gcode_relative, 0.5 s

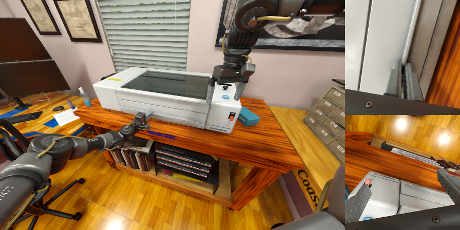R 473 -307 1268, 0 0 -100, 0 100 0, 110. L 781 -26 1024, 75 -66 -3, -2 1 -100, 6. Camera 138 -24 1489, 77 -19 -61, -24 -97 0

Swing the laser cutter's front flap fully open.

T1 G91 G1 X-0.1 Y1.6 Z0.1 A0.0 B0.0 C0.1 S110.0
T2 G91 G1 X-7.0 Y7.5 Z0.5 A-0.4 B-1.4 C-0.1 S20.4
